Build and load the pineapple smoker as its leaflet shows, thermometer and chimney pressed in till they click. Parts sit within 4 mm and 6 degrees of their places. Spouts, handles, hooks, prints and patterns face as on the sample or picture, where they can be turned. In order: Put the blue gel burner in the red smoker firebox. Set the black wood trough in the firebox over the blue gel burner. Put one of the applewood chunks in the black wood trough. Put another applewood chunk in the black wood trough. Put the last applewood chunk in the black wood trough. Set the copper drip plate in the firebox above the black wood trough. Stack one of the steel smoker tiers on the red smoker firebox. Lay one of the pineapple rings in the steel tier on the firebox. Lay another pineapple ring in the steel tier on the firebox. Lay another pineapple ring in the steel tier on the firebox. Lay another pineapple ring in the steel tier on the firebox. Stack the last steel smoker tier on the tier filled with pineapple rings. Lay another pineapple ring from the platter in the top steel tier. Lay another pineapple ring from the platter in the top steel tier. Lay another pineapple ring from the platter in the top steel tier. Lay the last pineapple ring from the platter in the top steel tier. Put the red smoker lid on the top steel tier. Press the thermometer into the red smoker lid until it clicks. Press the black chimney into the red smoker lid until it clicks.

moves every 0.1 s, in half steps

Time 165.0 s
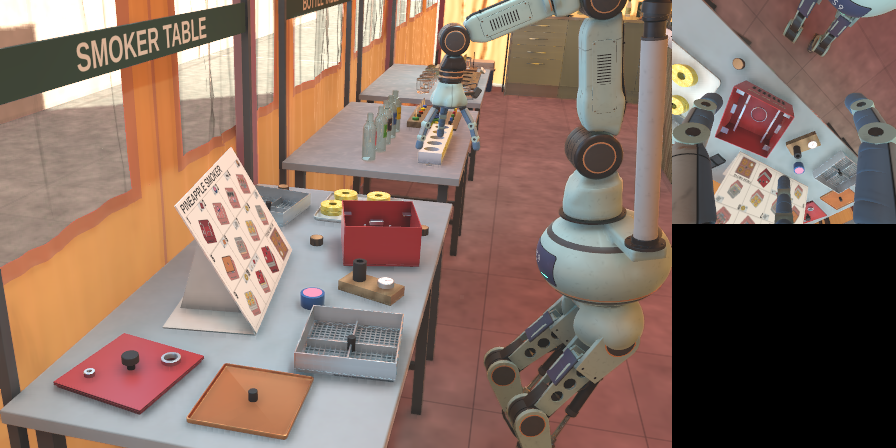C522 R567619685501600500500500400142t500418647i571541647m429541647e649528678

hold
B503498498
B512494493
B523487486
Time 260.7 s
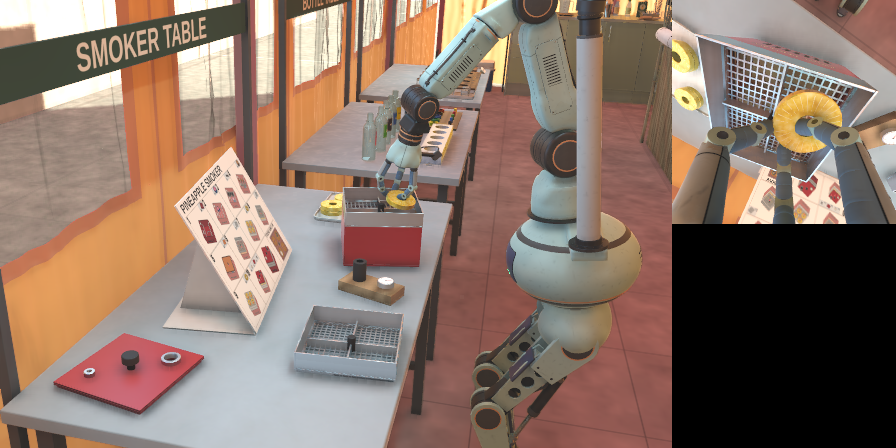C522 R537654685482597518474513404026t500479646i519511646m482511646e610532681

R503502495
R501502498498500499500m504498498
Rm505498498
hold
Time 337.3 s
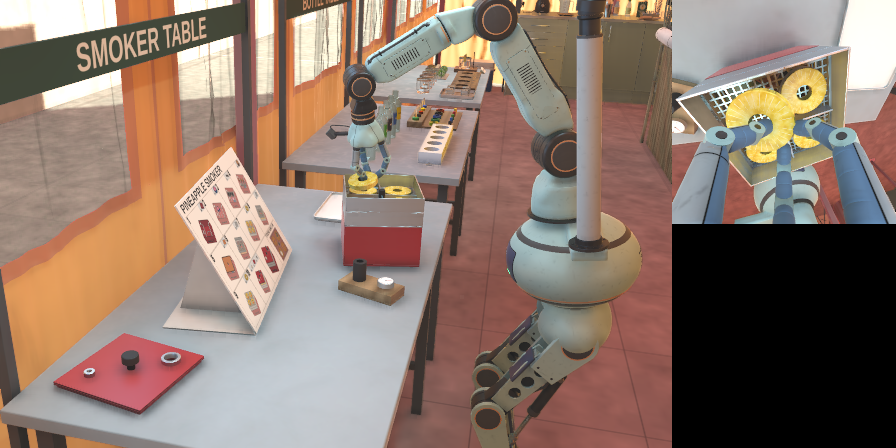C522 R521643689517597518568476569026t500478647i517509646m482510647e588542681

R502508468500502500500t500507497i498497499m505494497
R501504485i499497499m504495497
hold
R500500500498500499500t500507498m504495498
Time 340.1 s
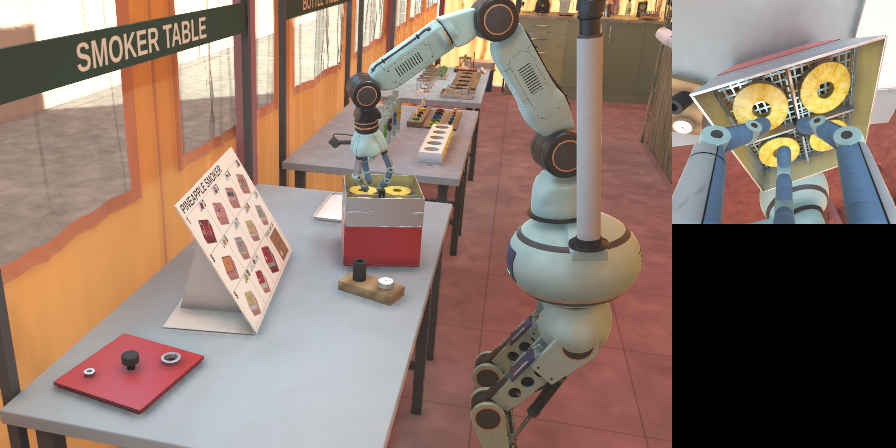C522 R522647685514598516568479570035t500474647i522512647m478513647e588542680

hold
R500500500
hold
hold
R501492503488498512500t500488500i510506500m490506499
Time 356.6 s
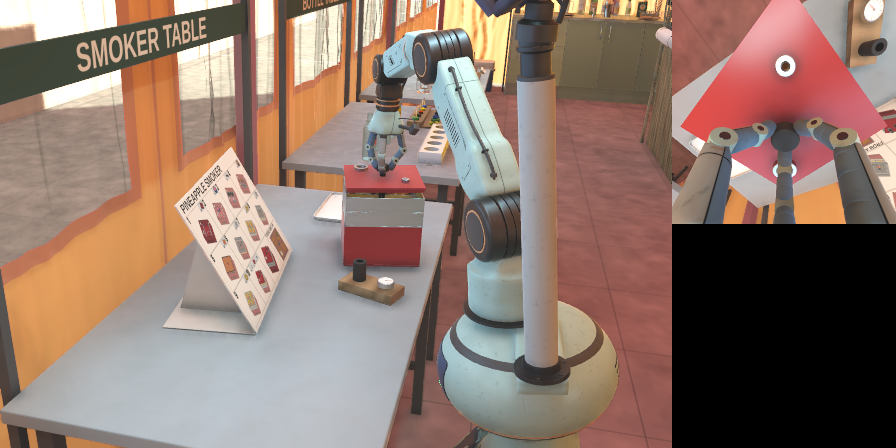C522 R529639692500600500404500473026t500481646i518511646m480512647e547555609

R500518500
R500516500
R501508498
R501500498
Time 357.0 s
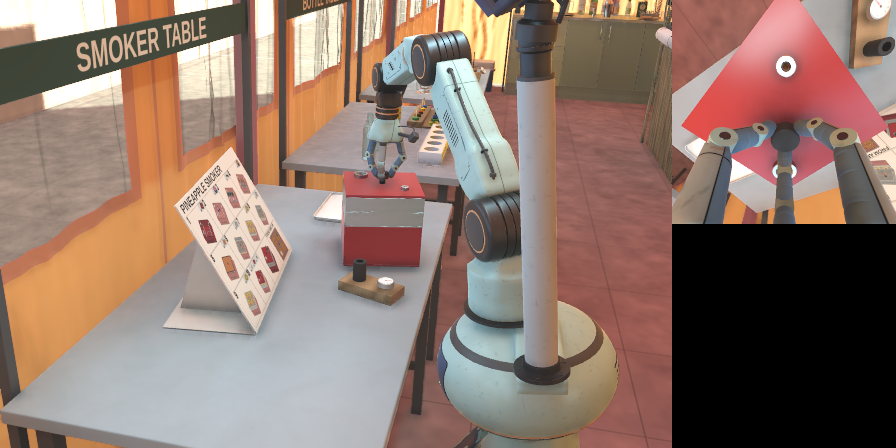C522 R529644692500600500404500473026t500481646i518511646m480512647e547556610

hold
hold
R500504500t500509496i488494495m513493494
Rt500499500i499500500m501500500
Rt500498500i502501500m498501500
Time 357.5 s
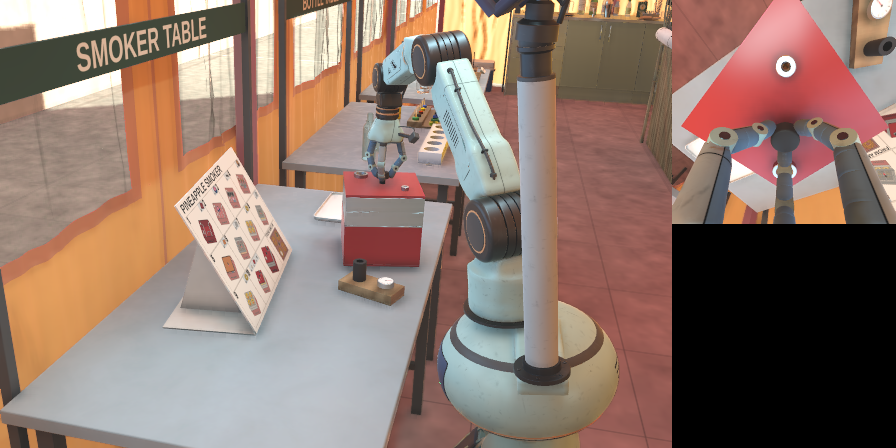C522 R529644692499600500404500473027t500481646i518511647m479513647e547556610

R500500500t500496500i504502500m497502500
R500494500t500489500i509505500m492505500
R501484498t500479500i517509500m483509499
R500464496t500483500i513507500m488506500
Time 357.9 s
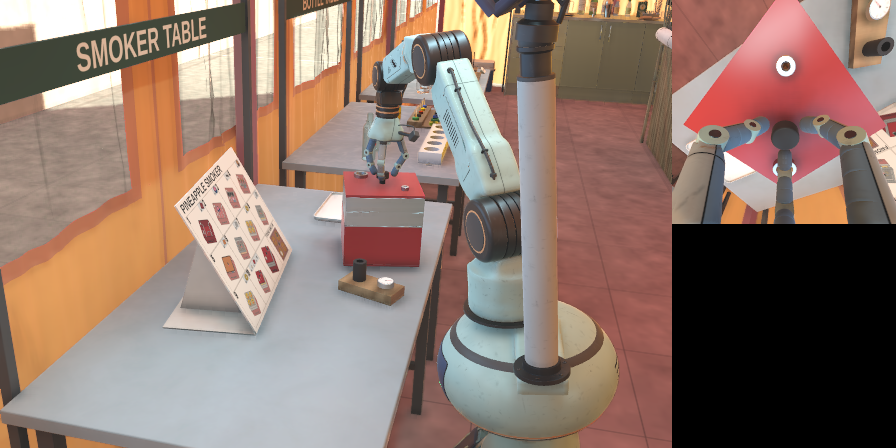C522 R529642692500600500404500473049t500468647i527516647m471518647e547556610

R499448484500502500500t500491500
R500456445500506500500m499500500
R499478402500510500500
R500500377500514500500
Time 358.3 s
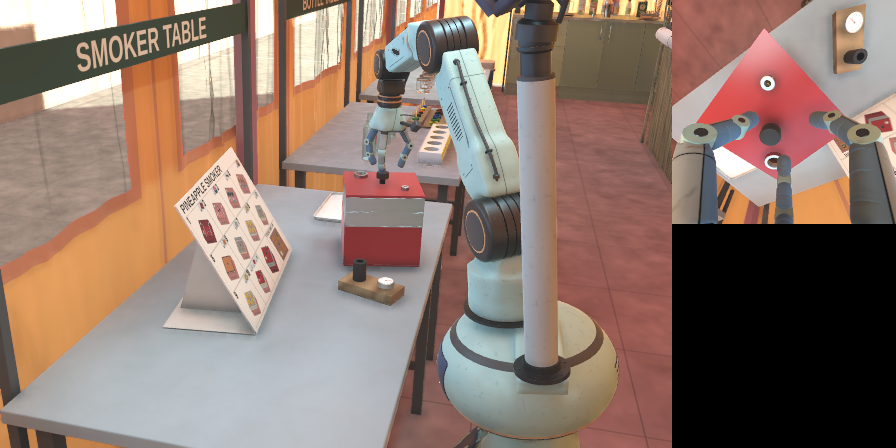C522 R529634680499600501403500477065t500459647i535520647m465521647e548546599

R501516376498516499500
R500534377498516499500
R499548384498518499500
R498570399497518501500
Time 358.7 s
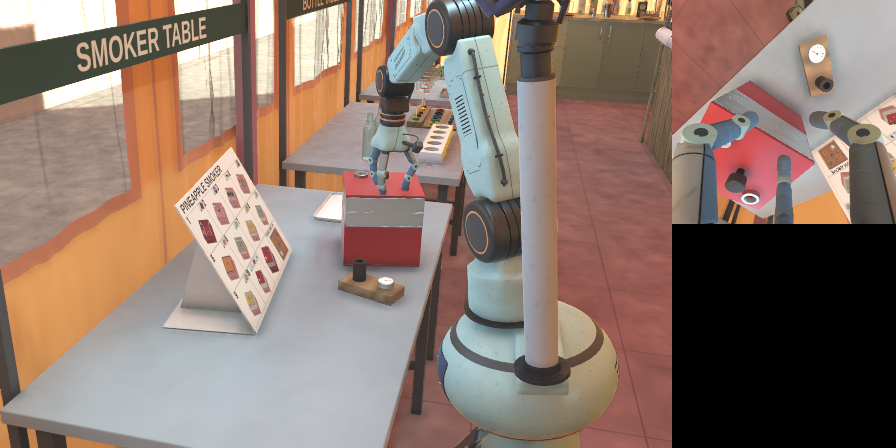C522 R529641654500600501401500490065t500459647i535521647m465521647e549536580

R500590413497518501500
R498600426498518499500
R498596432500516500500
R500586440500512500500
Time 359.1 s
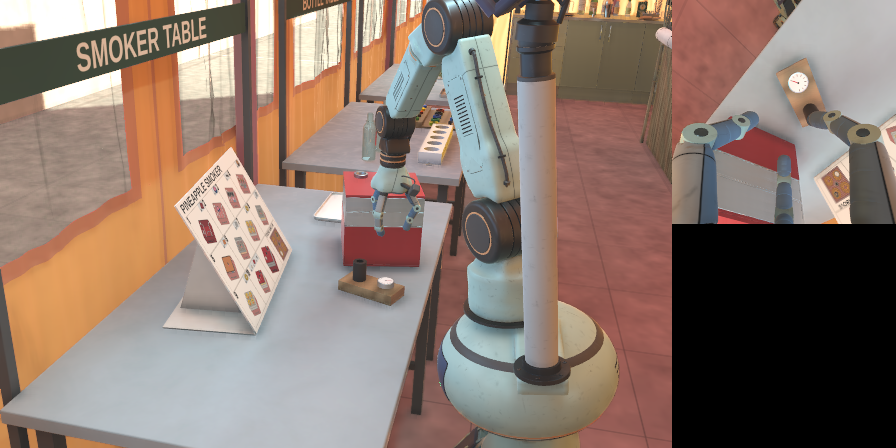C522 R529661636500600501400500503065t500459647i535521647m465521647e547536578

R500572449499508502500
R499556462499506502500
R500542473
R501522485
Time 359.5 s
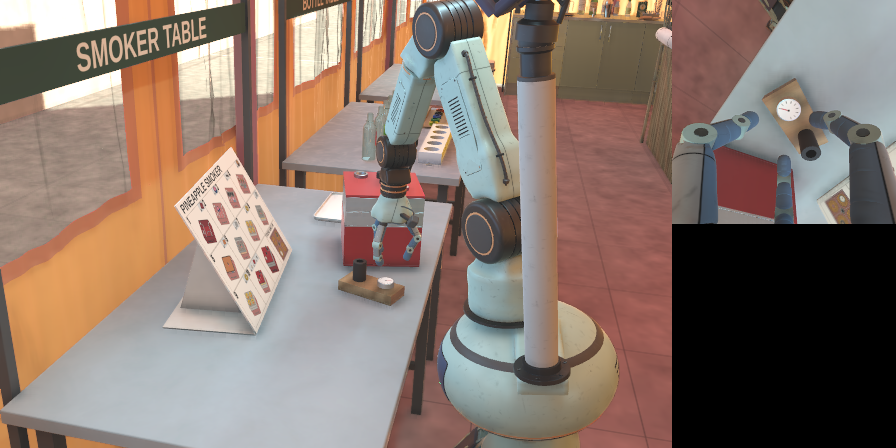C522 R529674628500600500400500508065t500459647i535521647m465521647e544539582

R501508494
hold
hold
hold
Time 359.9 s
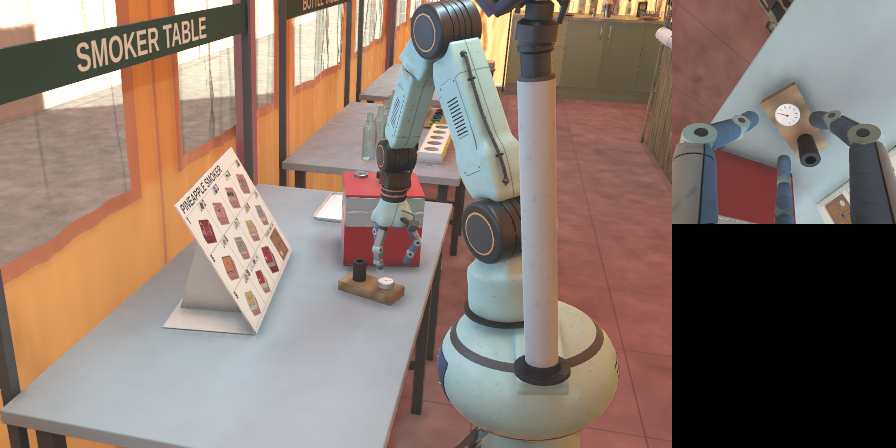C522 R529675627500600500400499508065t500459647i535521647m465521647e543539582

R495518497t500505500i496497500m504497500
R492538494498500499500
R494550495t500505500i495497500m505497500
R498550499i496498499m504498499
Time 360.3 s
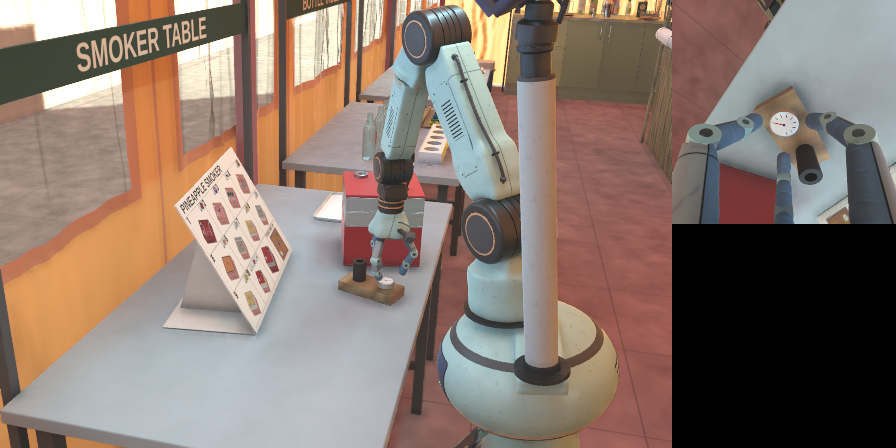C522 R528683626500600499400500508055t500465647i531518647m469518647e540542587

R500544500t500509498i489494497m511494497
R500532500t500504499i496497499m505498499
R500518500t500499500i502501501m499501501
R500508500t500496501
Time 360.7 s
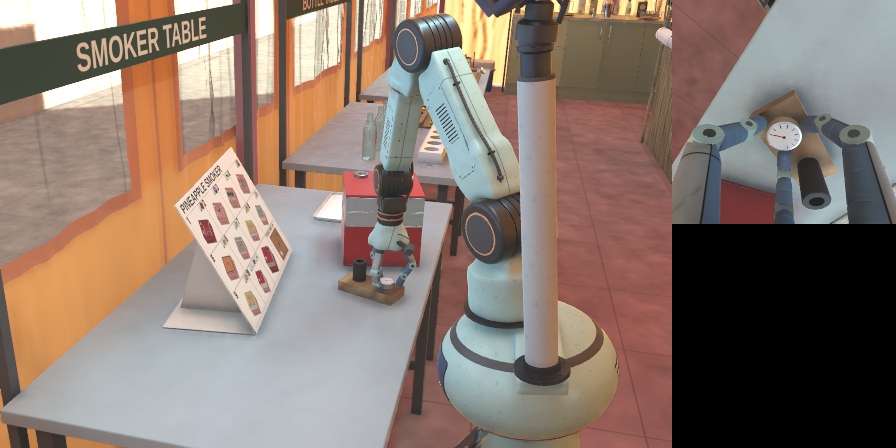C522 R528689626500600500400500508047t500468646i527515646m473516646e537547593

Rm496502501
hold
hold
Rt500505500i495498500m504497500
hold
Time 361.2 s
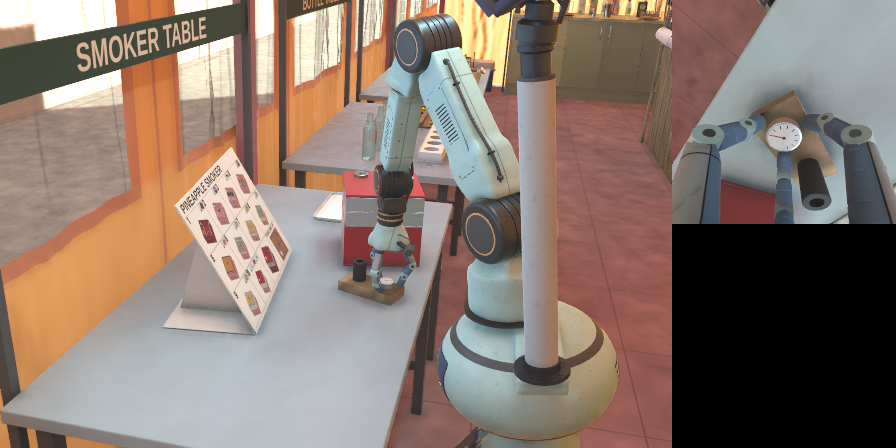C522 R528689626500600500400500508047t500469646i527516647m472516647e537547593

Rt500505500i495497500m504498500
Rt500505500i496497500m504498500
Rt500504500i496497500m504498500
Rt500505500i495497500m504498500
Rt500504499i494497498m505497498
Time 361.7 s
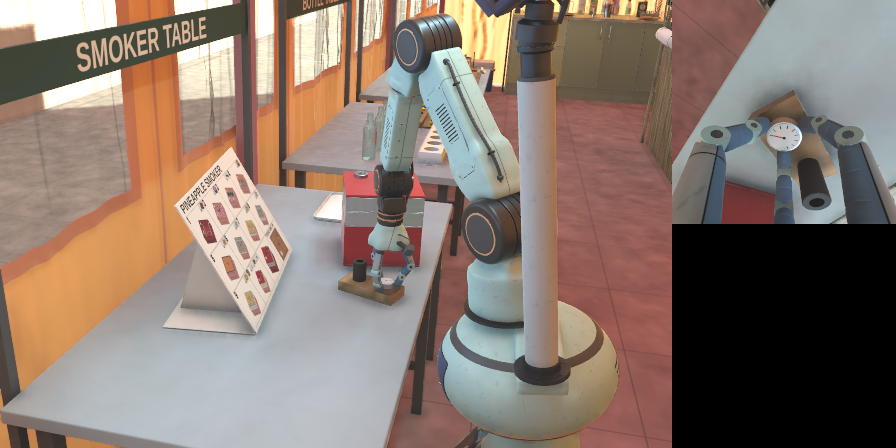C522 R528689626500600500400500508037t500474647i523513647m476514647e537547593

Rt500512495i485491492m515491493
Rt500519491i476486486m525486486
Rt500521489i474485484m527485484
R500498500t500520490
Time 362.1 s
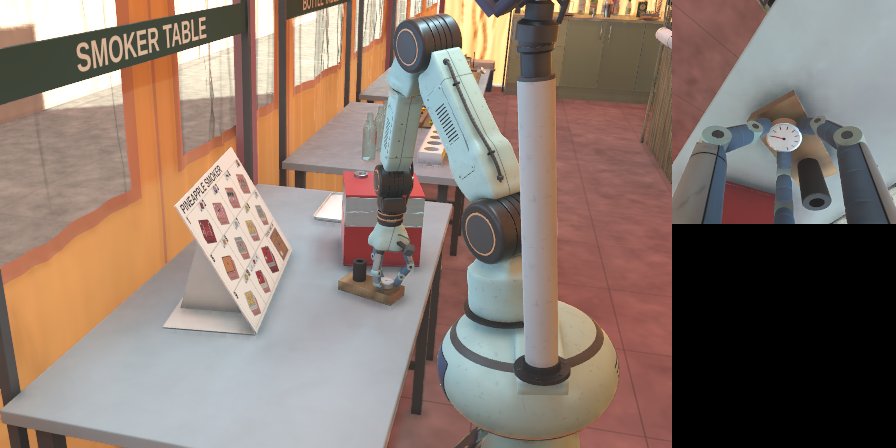C522 R528689626500600500400500508034t500476646i521512646m477513646e537547593

R500494500m526485485
R500482500t500519491i475485485
R500464500
R500452500
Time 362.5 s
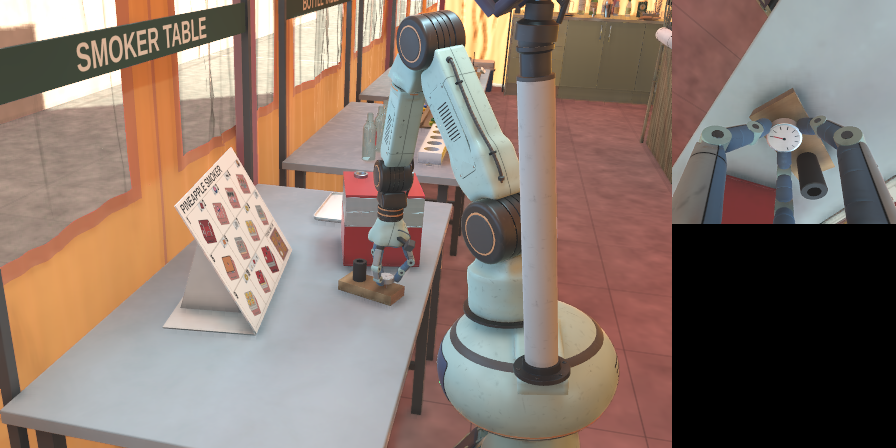C522 R528685626500600500400500508034t500476646i521512646m477513646e539544590

R501444498
R502434510501504498500
R507418528501512498500
R513410546500524500500
